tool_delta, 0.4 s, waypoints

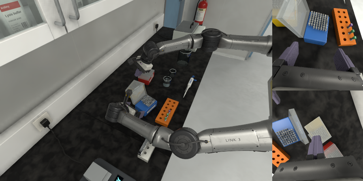R -2 576 732, -42 91 -2, -59 -26 77, 0. L -24 673 534, 52 62 59, 76 -2 -65, 94. Camera 764, -2 70 71, 100 2 0

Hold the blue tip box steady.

R500498505500500500500 L502491515498497504500
